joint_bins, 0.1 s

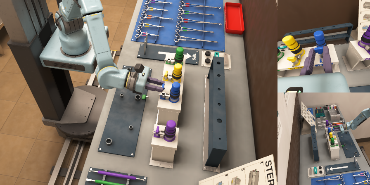R joints 46 36 -8 106 100 76 10, 561 -399 176, 99 -4 -12, -3 -100 8, 23. Torso joints 493. Base. Camera 608 -1026 917, -12 62 -77, 98 19 0

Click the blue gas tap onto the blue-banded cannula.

129 129 129 129 128 131 129 0 128 128 128 128
